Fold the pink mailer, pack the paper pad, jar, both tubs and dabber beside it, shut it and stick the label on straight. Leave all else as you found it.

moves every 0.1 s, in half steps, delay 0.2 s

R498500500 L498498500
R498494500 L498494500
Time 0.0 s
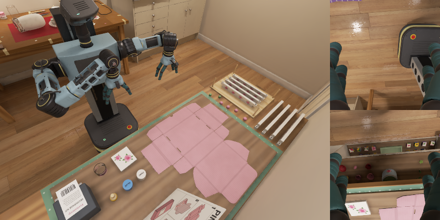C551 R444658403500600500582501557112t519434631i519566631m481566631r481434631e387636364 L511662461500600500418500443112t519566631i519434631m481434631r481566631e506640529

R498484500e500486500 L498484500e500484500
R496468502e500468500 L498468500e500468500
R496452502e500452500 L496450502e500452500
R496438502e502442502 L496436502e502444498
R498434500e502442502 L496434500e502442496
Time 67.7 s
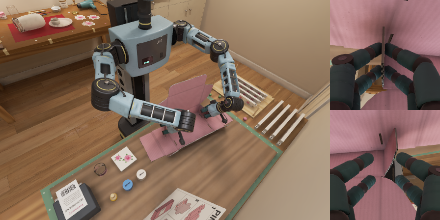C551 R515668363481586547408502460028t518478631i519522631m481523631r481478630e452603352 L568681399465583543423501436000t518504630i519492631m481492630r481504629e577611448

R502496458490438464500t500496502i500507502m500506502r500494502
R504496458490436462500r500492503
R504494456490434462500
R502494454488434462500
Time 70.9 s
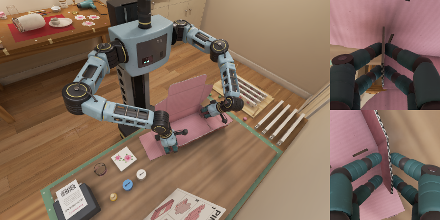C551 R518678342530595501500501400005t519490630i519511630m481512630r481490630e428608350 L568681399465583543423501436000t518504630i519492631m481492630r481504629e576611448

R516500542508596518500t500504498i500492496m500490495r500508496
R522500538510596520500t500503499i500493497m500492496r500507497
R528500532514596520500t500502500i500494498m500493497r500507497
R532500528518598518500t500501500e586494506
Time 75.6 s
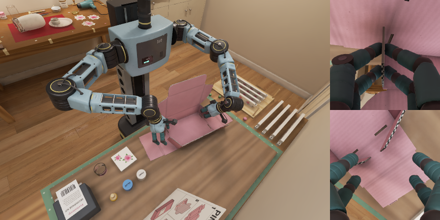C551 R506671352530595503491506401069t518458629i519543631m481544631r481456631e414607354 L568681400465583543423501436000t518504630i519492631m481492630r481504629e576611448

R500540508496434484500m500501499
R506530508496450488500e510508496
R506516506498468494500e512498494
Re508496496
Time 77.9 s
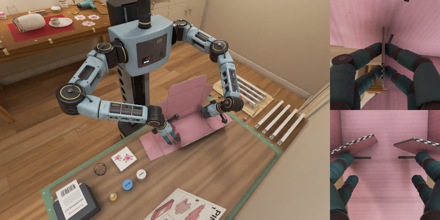C551 R516680361535592519547501412083t518450631i519549631m481550631r481450631e423611351 L568682399465583543423501436000t518504630i519492631m481492630r481504629e576611448

R530498518t501489498i500512498r500494500
Rt501491498i500510498m500505500
R500498500t500502500i500498500m500496500r500504500
R468500484t500506501i500494501r500505500e472490502
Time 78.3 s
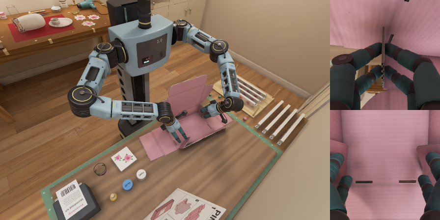C551 R525680366535591520547500412112t519436631i519564631m481560631r481440631e431612350 L568682399465583543423501436000t518504630i519492631m481492630r481504629e576611448

R432500466t500512501i500487501m500489500r500510500e434490508 Le500500502
R402500450t500512500i500487500m500495500r500504500
R392498448t500506500i500490500m500495500r500504500 L498510504
R418500462t500504500i500496500m500497500r500503500
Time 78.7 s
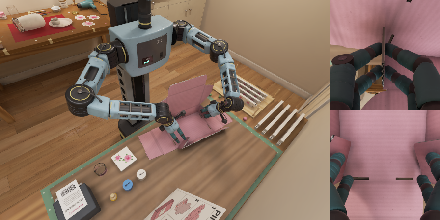C551 R521680364536591519547500412103t519441631i519560631m481555631r481444631e427611350 L568682399465583543423500436000t518504630i519492631m481492630r481504629e576611448

Rt500506501i500491501m500489501r500510501
Rt500519500i500472500m500471499r500529499
Rt500504500i500492500m500492500r500507500
Rt500495499i500507499m500508499r500493499
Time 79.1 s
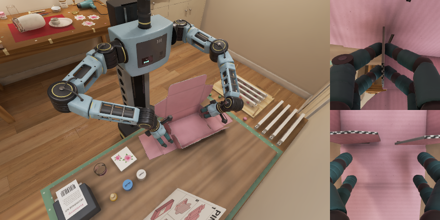C551 R507680357537591519547500412084t519450632i519550631m481549631r481450631e413611354 L568682399465583543423501436000t518504630i519492631m481492630r481504629e576611448

hold
hold
R500492502
R504454500 Lt500473481m500536475r500465468
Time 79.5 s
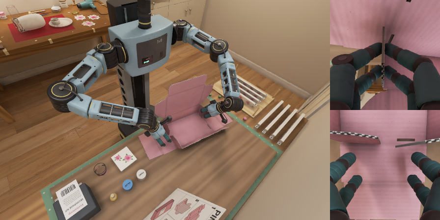C551 R507680356536591519547500412077t519452631i519546632m481545632r481454632e413611354 L568682399465583543423500436000t518504630i519492631m481492630r481504629e576611448

R512416498500498502500
R538420490500498510500
R564452480502496522500
R584484474504496530500
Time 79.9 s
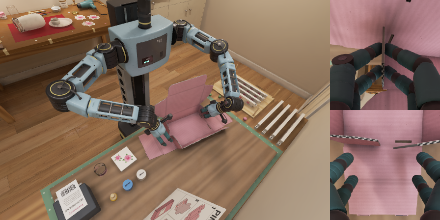C551 R507674356536591519547500412083t519450631i519550631m481549631r481450631e413609354 L568682399465583543423501436000t518504630i519492631m481492630r481503629e576611448

R592496470504496532500
R592500472502496534500e656486497
R588502474502498530500
R564520486500498522500
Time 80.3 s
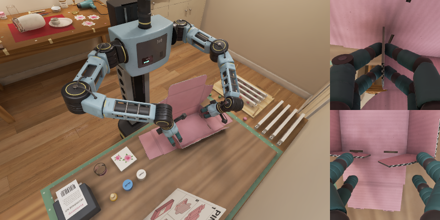C551 R519669352521595522549509413084t519450631i519550631m481550631r481450631e432607350 L568682399465583543423501436000t518504630i519492631m481492630r481504629e576611448

R532538502
R496536532
R474522556
R472508554
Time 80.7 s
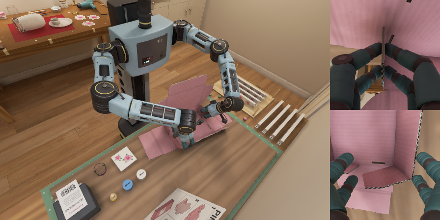C551 R530671349507597524548518414084t519450631i519550631m481550631r481450631e452607351 L568682399465583543423500436000t518504630i519492631m481492630r481504629e576611448

R484502530
R498500504i500498500
R508500486
R512500478
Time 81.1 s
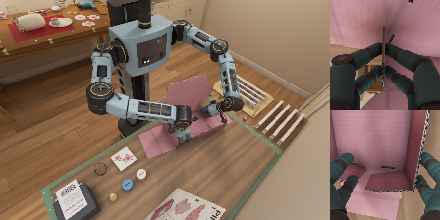C551 R527674356507597523548516414085t519450631i519551631m481550631r481450631e447607350 L568682400465583543423500436000t518504630i519492631m481492630r481504629e576611448

R514496474
R508478470
R502462466
R498464474
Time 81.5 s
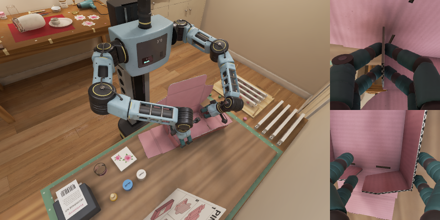C551 R528674353507597523548517414084t519450631i519550631m481550631r481450631e449608351 L568682400465583543423500436000t518504630i519492631m481492630r481504629e576611448

R498478486
hold
hold
hold
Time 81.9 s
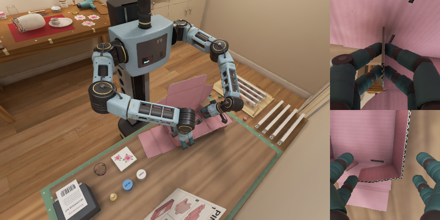C551 R528669349507597523548517414083t519450631i519550631m481550631r481450631e450606351 L568682399465583543423500436000t518504630i519492631m481492630r481504629e576611448

R456504492500512486500t500505500i500494500m500495500r500505500 L498506504494500496500
R410508482502522470500 L498504506492500496500
R372510474502530456500t500505500i500494499m500495500r500505500e296516507 L500504506490500500500
R356510473502532452500t500503500i500495500m500495500r500504500e284518535 L502506506490500506500
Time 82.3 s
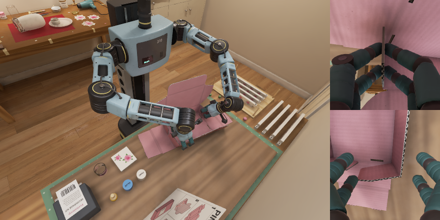C551 R527669348509597523547516413082t519451631i519549631m481549631r481451631e448606351 L568682400465583543423500436000t518504630i519492631m481492630r481504629e576610448

R358510475502534452500t500512499i500481499m500481499r500519499e292516561 L506508506490500510500
R360512475504534452500t500504500i500493499m500493500r500507500 L508508506490500512500
R362516475504534452500t500498498i500503498m500502498r500498498 L508508506490498512500
R366520473502532452500i500509499 L508510506492500512500i500540466m501535476
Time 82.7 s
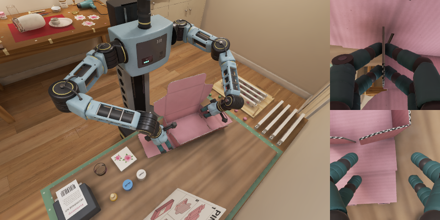C551 R506671343538590519534506406065t519458631i519540631m481541631r481459631e412609354 L568681400463584539423495437000t518504630i519492631m481492630r481504629e579610450

R390526478502528460500 L506510504494500508500
R420530482500522470500t500499500
R456522488
Ri500501500 L502508504
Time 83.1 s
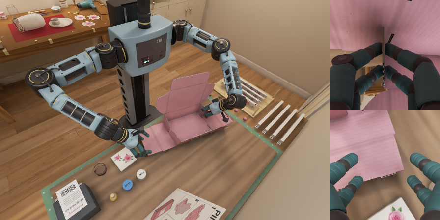C551 R484673339564576511516501401068t519457629i519541629m481542629r481458630e387610372 L569681400457583536424488437000t518504630i519492631m481492630r481504629e580611452

R496504498500502498500
hold
hold
hold
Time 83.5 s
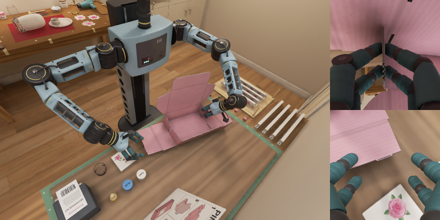C551 R479676337570571507511500401070t519457630i519542629m481543629r481457629e383610376 L569681400456582536424487437000t518504630i519492631m481492630r481504629e580612452

R504512504
R508526506 Lm501535477
R514534510
R524534512
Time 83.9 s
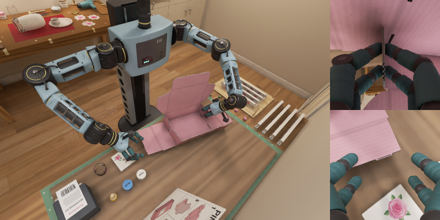C551 R479677337570571507511500401070t519457630i519543629m481543629r481457629e383610376 L569681400456582536424487437000t518504630i519492631m481492630r481504629e580612452

R532526516
R536518520t500499502i500501502m500501502r500499502
R532502518 L500508502500500496500
R528486514500498500500 L498506502502500490500
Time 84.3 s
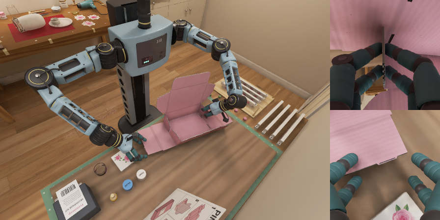C551 R482683338570571508511500401070t519457630i519543629m481543629r481457629e386611373 L569681400456582536424487437000t518504630i519492631m481492630r481504629e580612452

R528456514500496502500 L496506500504500486500
R536428518500494504500 L494506500504500484500r501463467
R548408524498488510500 L494506500504500484500
R560406530498484514500r500498500 L494506500504498484500
